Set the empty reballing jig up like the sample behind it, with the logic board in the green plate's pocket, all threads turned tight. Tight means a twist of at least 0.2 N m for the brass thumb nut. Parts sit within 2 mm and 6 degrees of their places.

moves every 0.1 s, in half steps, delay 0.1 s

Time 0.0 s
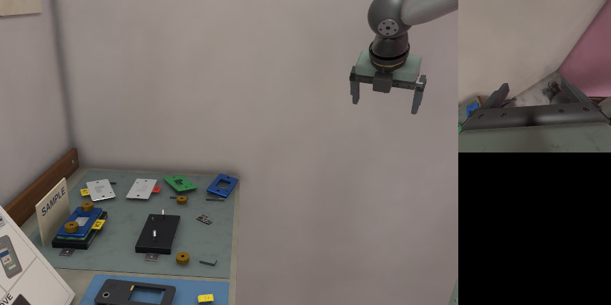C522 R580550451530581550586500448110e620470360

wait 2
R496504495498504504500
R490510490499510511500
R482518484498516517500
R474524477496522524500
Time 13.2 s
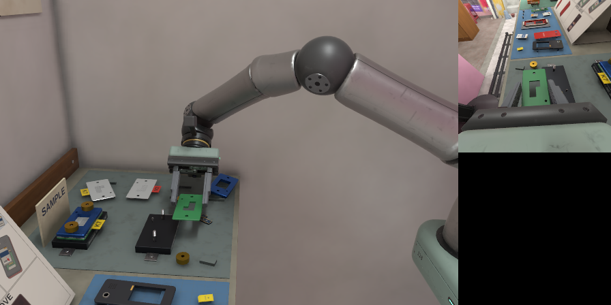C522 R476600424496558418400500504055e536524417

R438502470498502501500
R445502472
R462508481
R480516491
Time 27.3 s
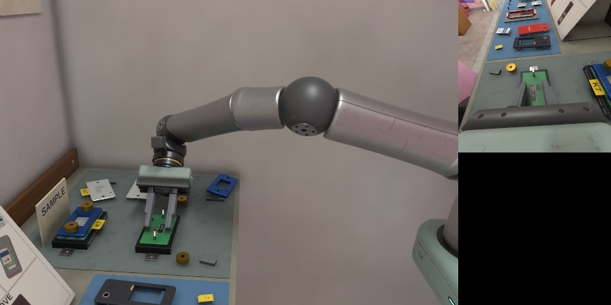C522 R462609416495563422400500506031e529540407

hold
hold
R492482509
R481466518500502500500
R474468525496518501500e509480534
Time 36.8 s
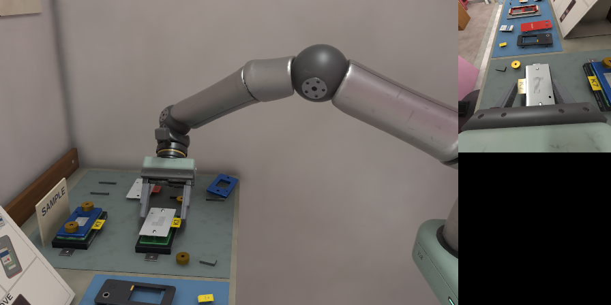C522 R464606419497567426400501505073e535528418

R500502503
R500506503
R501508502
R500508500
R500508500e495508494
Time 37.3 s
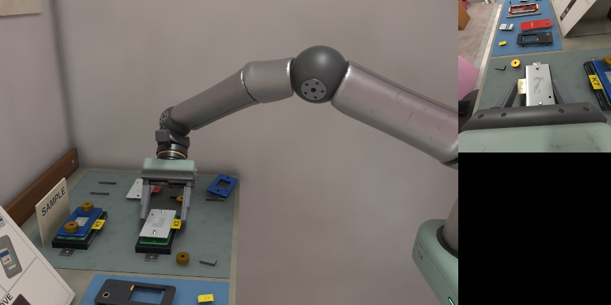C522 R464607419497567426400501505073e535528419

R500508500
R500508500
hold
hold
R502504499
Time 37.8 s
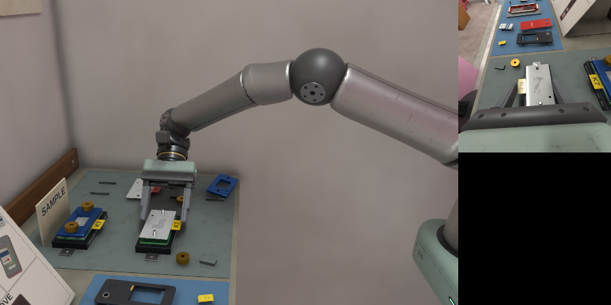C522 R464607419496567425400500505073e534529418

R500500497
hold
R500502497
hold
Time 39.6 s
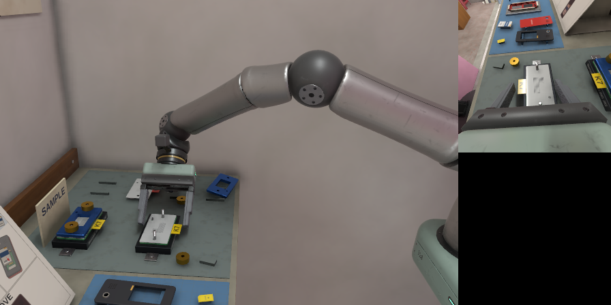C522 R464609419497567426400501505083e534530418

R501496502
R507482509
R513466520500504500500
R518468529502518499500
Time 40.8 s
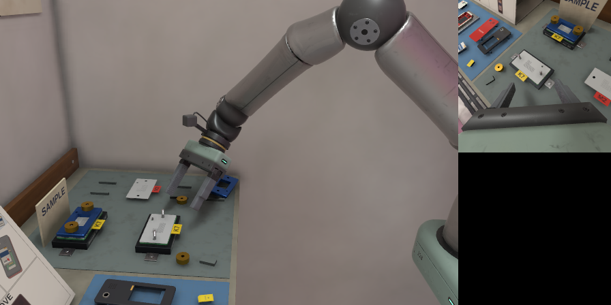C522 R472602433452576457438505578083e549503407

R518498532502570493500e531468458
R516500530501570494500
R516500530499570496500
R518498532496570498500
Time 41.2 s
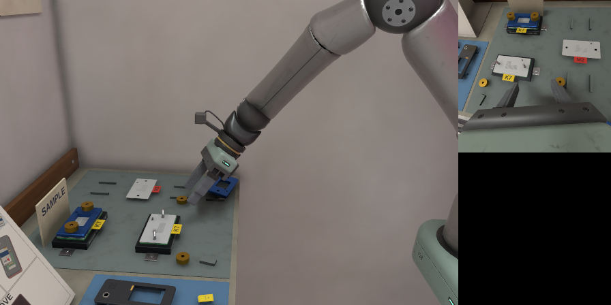C522 R476602440440579487487506599067e556496398

R519498531498570501500
R518500532500570503500e513494462
R516500530499570506500e508500458
R516500530502568506500e502508455
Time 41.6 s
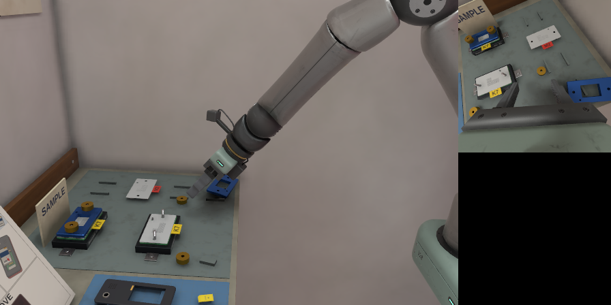C522 R480602447440578518540509591067e560492391

R516500530503568508500
R516500530505570509500
R515498532509570508500
R514498530511568507500
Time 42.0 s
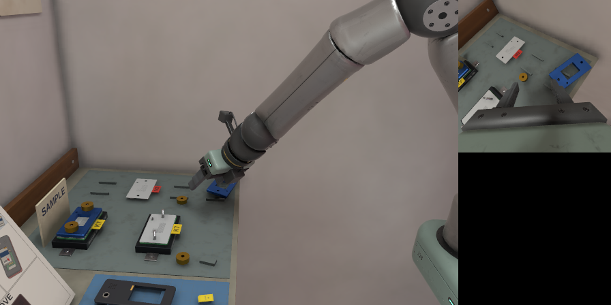C522 R484601454454574549580511558067e560495381

R515500529512568508500
R514500527515568506500
R511500520517568505500e459544499
R509502518517568502500e453546522
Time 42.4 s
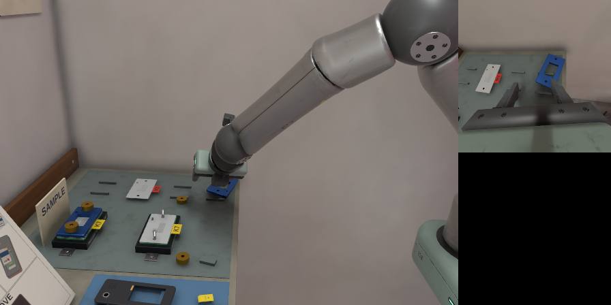C522 R487601459483566573599513511067e554503375

R511504520516566500500e450546540
R518510529513550500500e459536545
R527514540509530498500e473526534
R529522540
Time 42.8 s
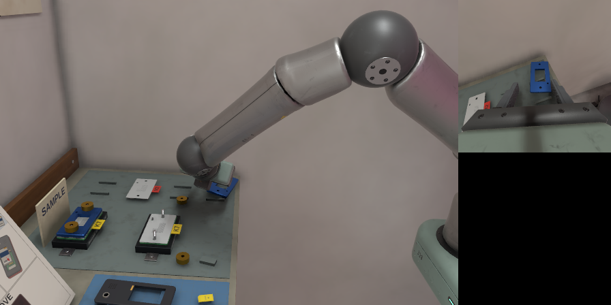C522 R490603465516558580595515471067e544513382

R522526534
R513516520500500500500
R505506506
hold
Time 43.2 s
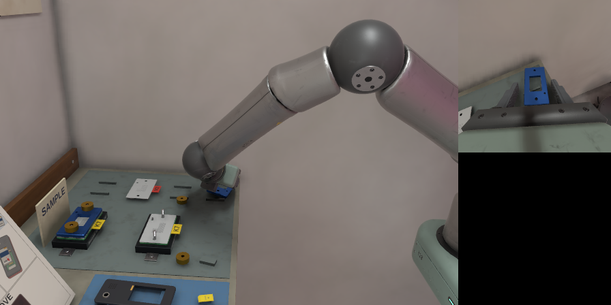C522 R494607471518557580594514468067e541516385

hold
R503508513
R507516525
R507518525
R504514515
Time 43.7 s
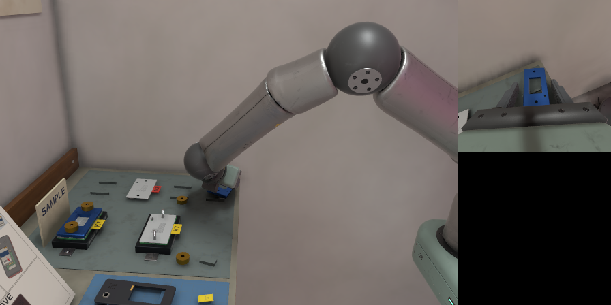C522 R495609474518557580594514468067e540517387

R499514508
R499514506
R500508503
hold
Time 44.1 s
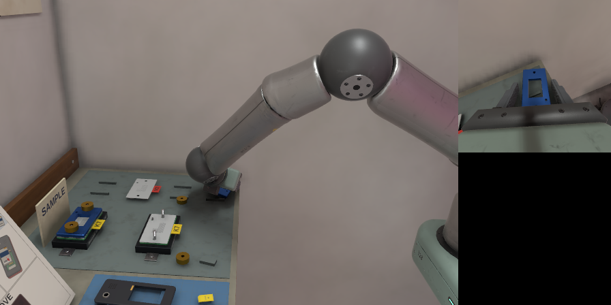C522 R495612476518557580594514468067e539519388

R500500500501500502481
hold
hold
hold
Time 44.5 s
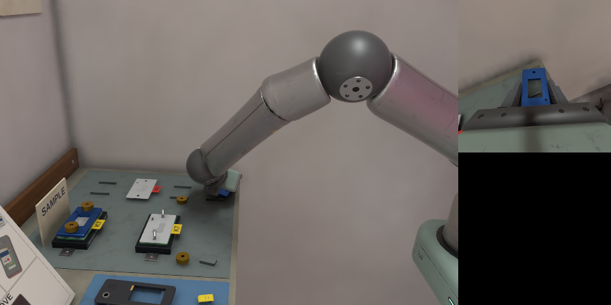C522 R495612476518557580594515468055e539519388

hold
R500500500500500500490
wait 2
R497484490
R494468477
R491466466497492500500
R490474465494482499500
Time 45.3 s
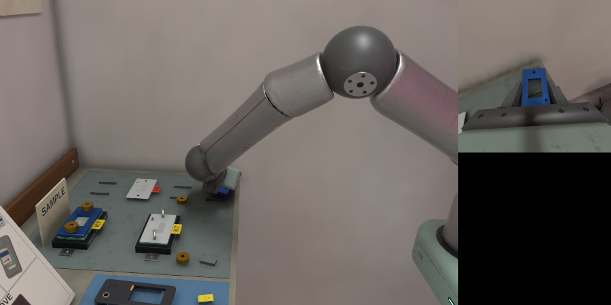C522 R495609474518557580594515468055e540517387

R495484474490466500500
R495492484486454501500
R497494487483448498500
R496496482482444496500
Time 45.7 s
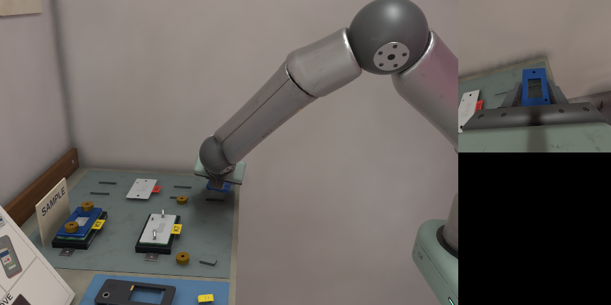C522 R493605468499563578599514491055e548507384

R495496478483444495500
R495496474485444494500
R492498471487444493500
R493496472487444493500
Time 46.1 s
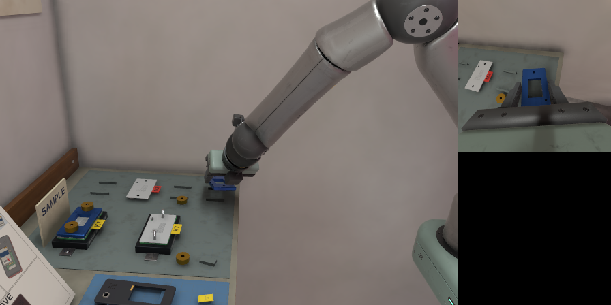C522 R492604463471573562594511531055e557497385

R493496472489444493500e513488497
R493496472491444492500e510492500
R491496469495442491500e509492511
R492496471497442492500e507490522
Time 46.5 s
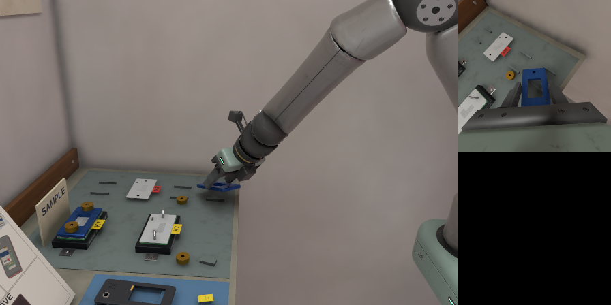C522 R490604457453579539573510568055e560494385

R492494471498442494500e503492523
R492496471499442493500
R492496471500442497500
R492496471502442499500
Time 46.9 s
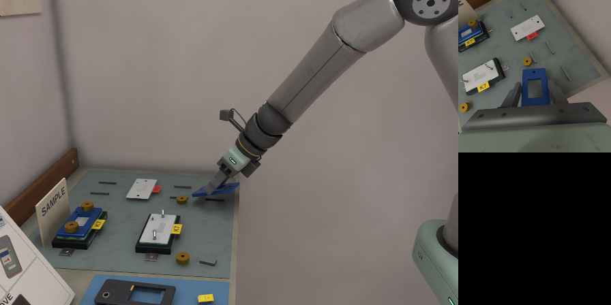C522 R489603450446583515537508593055e561492390

R492494471503442500500
R492496471502444503500
R492496471501444504500e485510522
R491496469501442507500e482514522
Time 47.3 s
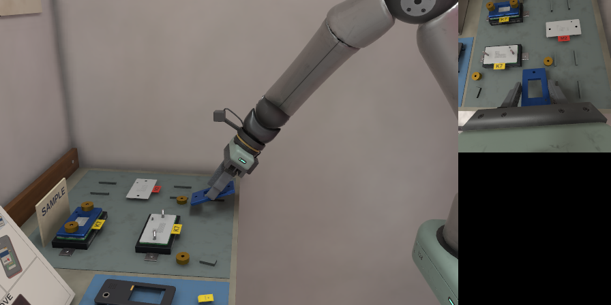C522 R487602443444582492493506600055e560492396

R492496471499442508500
R493496472497444510500
R492496471494444512500
R492496468493442513500
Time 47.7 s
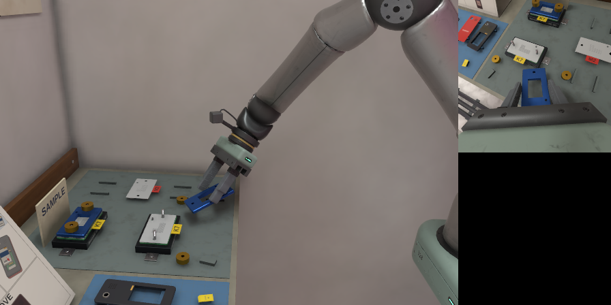C522 R485601437448579467451504587055e556495401

R492496471492444512500
R492496471489444512500e468536530
R492496471486444511500e465542530
R493496472486446511500e466544532
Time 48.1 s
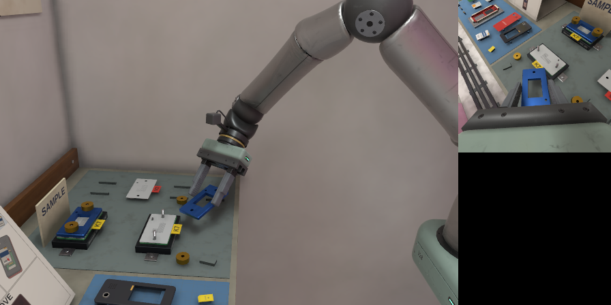C522 R483600430461572442418503557055e550502409

R493496472485448510500
R493496472485450507500
R494498479485458504500
R496498485490470503500
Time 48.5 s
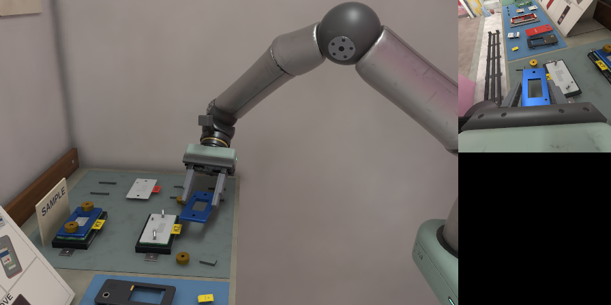C522 R482599424485562423402501520055e543512416

R498498491494484502500
hold
hold
hold
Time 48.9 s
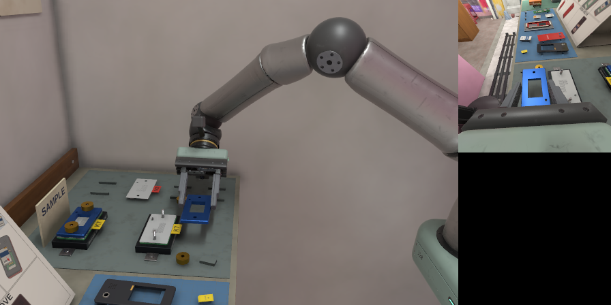C522 R481599422496558418400500505055e540517418

R485500497
R465502495
R447504491
R437502488500500500500
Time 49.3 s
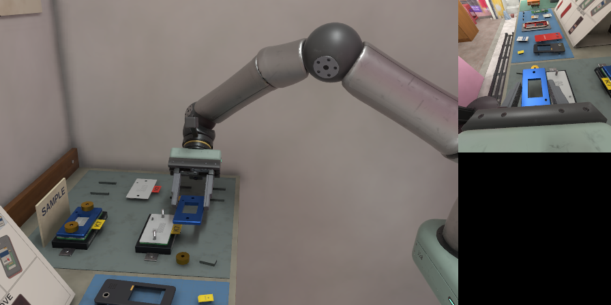C522 R476599421496558418400500505055e539519419

R436502487
R443504489
R461510493
R479514496
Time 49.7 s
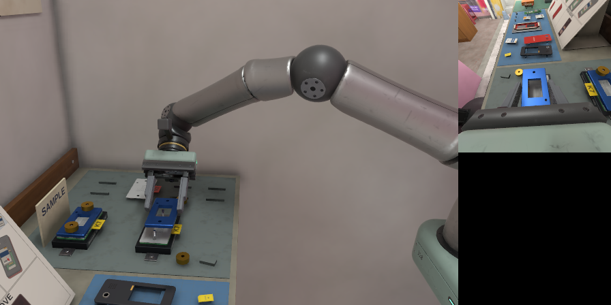C522 R463600418496558419400500505055e535528421

R492516499
R498518501e493514495
hold
hold
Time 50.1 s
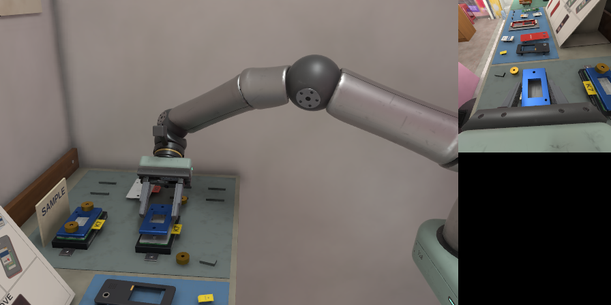C522 R462604418496558418400500505055e533533421

hold
R500500500
hold
R500504500
R500506497
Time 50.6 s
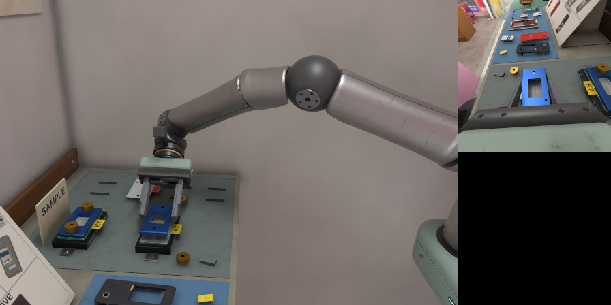C522 R462604418496558418400500505055e533533421

R500508500501500502500
R500508500
R500508500
R500508500
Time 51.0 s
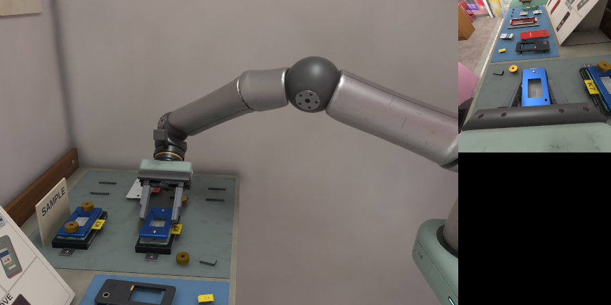C522 R462606418495558419400499505055e533533421

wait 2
R501502502
R501500502
R503502500
R503500500
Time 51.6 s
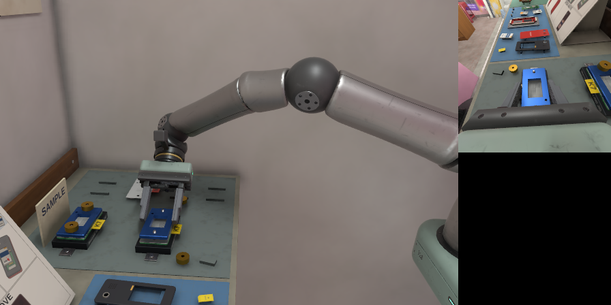C522 R462606418495558419400499505055e533534421

R500502500
hold
hold
R500500500
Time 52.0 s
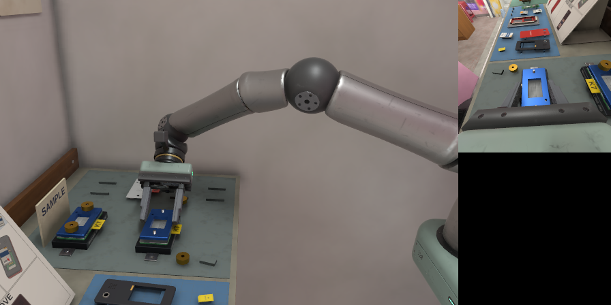C522 R462607418495558419400499505055e533534421

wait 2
R500506500
R500510500500500503500
R498508501
R498502501500500500500
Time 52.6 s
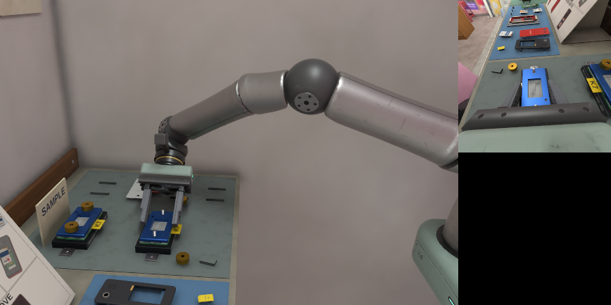C522 R462608418495558419400498505055e533534421

R500502500
hold
R500502500500500500510
hold
hold
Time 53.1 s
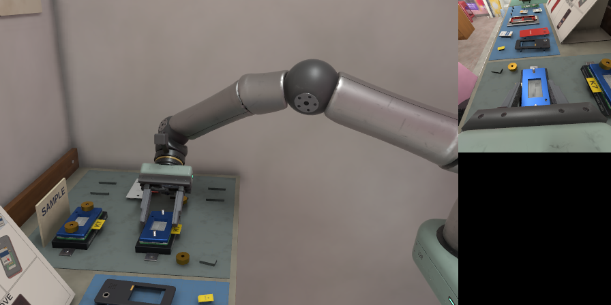C522 R462608418495558419400499505065e532535421

hold
R501496502
R502484509
R503472520504500499500
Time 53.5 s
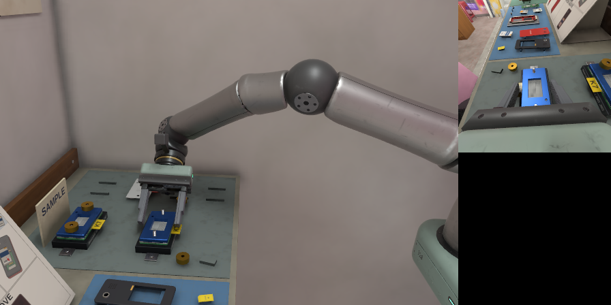C522 R462608418495558419400499505065e533535421

R507476535522500498500
R511484550542500498473
R516494562559500497500
R517502573570500495500e511460430
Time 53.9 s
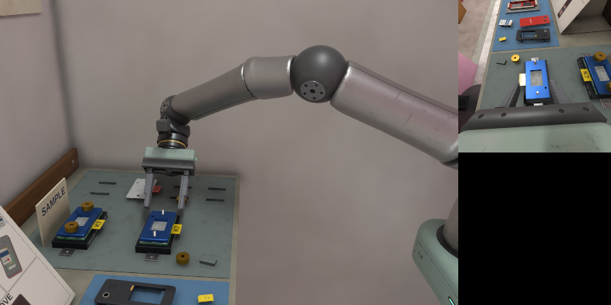C522 R464603427496574433400499505045e535528419

R517506576575500494500e509470419
R517508576575500494500e507480418
R513508568566500496500e503492423
R512510557552500497500e499506437
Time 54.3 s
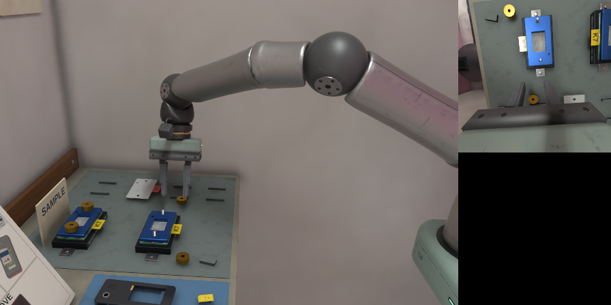C522 R467604444499598481400500505038e536521403

R510516545532500498500e496510470
R509518537e496510501
R505514522
hold
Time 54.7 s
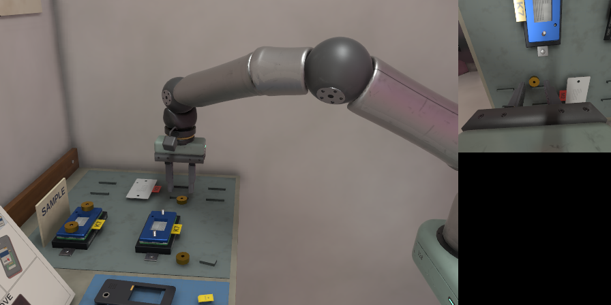C522 R470607453500600500400500505038e536523396

hold
hold
hold
hold
R501506502500486500500
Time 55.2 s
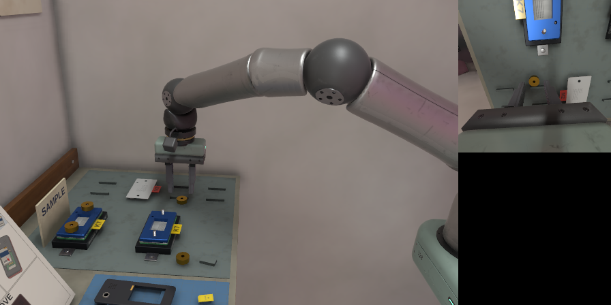C522 R469608453500600500400500505038e536523397

R501514502500472500500
R501522502499466498500
R501528502499468498500
R501526502500480500500
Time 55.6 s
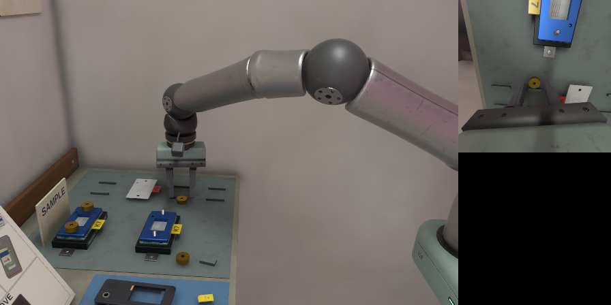C522 R470611454500600500401500484038e535523398

R501520502
R500512500
R500504500500500500500
R500500500
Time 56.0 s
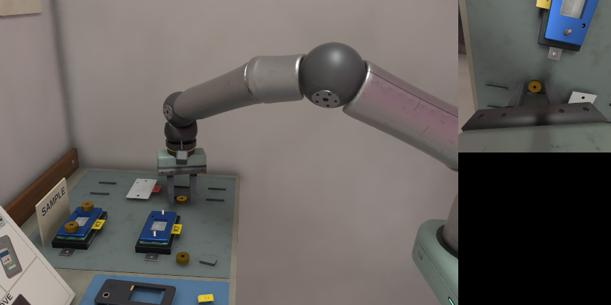C522 R470615454500600500402500479038e535525399

R500500500500500500478
hold
hold
hold
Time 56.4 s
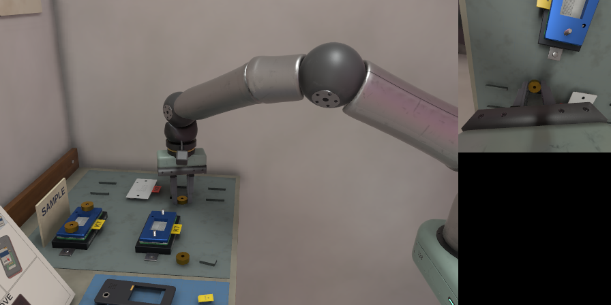C522 R470615454500600500402500479025e535525399

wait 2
R495482491
R494468482500494500500
R495472481500466500500
R497486487500436500500e508484501
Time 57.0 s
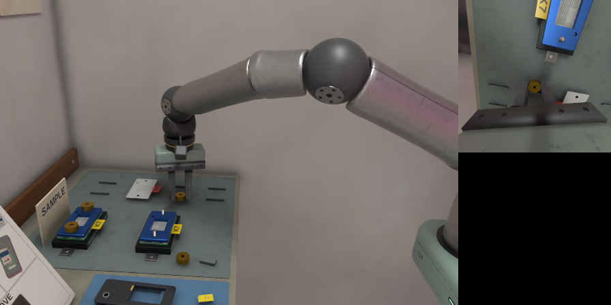C522 R469611451500600500404500473025e536523398

R497490490500416500500e507486505
R497492490500406500500
R496492488500402500500
R496490488500402500500
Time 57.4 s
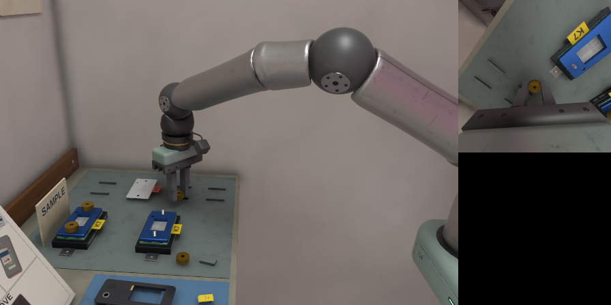C522 R468609449500600500440500420025e537519399

R495488484499402498500
R495488484499402498500e510484513
R495490481498402501500e509486508
R494488479498404501500
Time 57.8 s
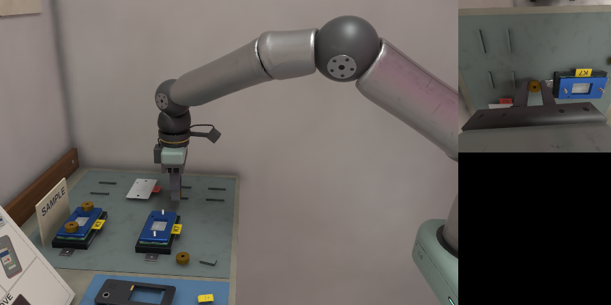C522 R467607445500600500511500401025e540515403

R495488481500404500500
R492488481500402500500
R492486481500402500500
R495488481500402500500
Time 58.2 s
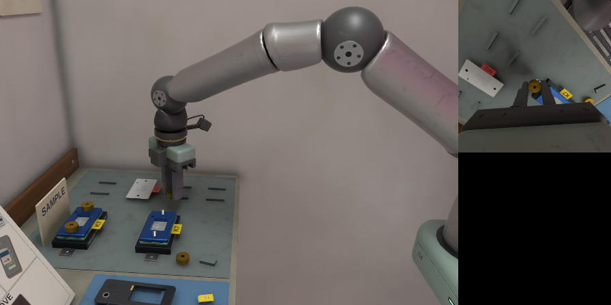C522 R466604441500600500576499435025e542512406

R495488481500402500500
R494488479498402501500e507490509
R494488479498402501500
R494488479500402500500
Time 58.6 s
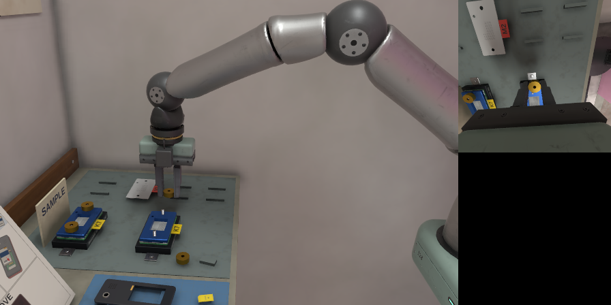C522 R464601437500600500600500504025e544510409

R494488482500402500500
R494488482500404500500
R495488481500404500500
R495488481500408500500
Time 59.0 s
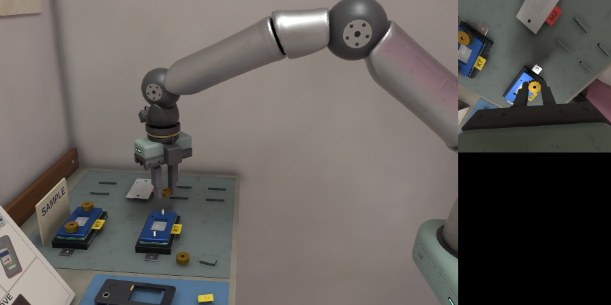C522 R463599432500600500571500571025e545508413

R494492487500426500500
R496494488498446501500e505500522
R498496494498472501500e505498519
R500498500500492500500
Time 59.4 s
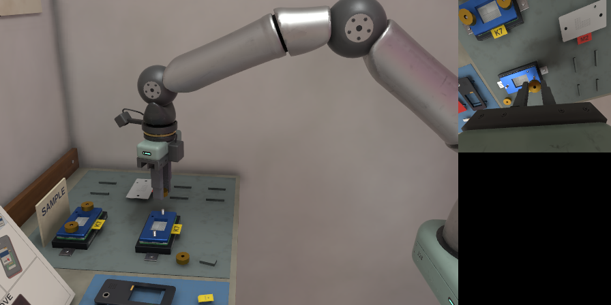C522 R462597429500600500527500596025e546508417

hold
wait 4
R502500499
hold
hold
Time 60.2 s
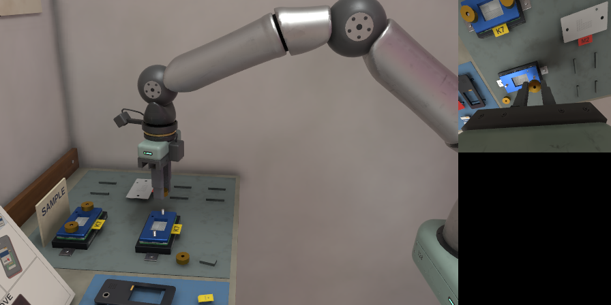C522 R462597429500600500526500597025e546508417

hold
R500516500e499506511
R502530499e496512521
R500534500e495514522
R500528500e495512522
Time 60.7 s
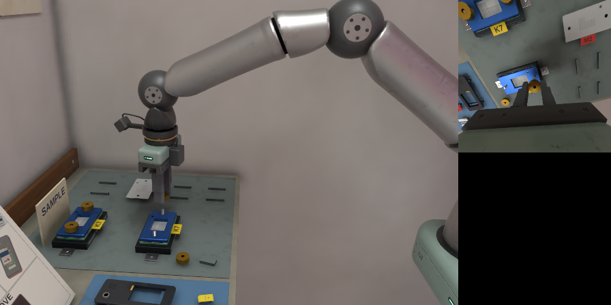C522 R462600429500600500526500597025e546509419

R500524500e496510518
R501520502e497508512
hold
R500502500
